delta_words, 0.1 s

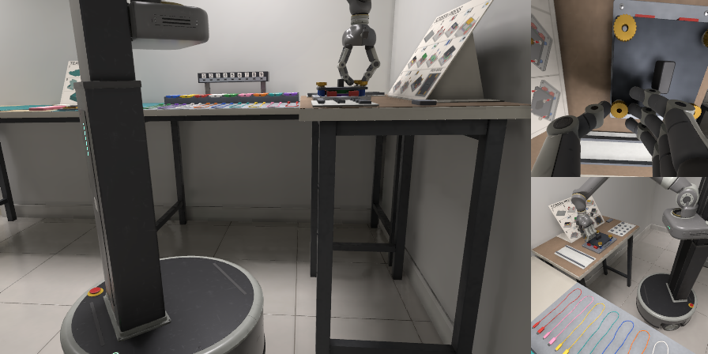R 322 -7 1288, 0 100 0, -100 0 9, 28, tips 0 -26 176, 30 25 178, 0 25 178, -30 22 178. Base. Camera 909, -1 26 97, 100 2 0

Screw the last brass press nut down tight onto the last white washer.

R left 1 away 1 cw 5 close 2t500497500i500496500m500495500r500497500 B500500500
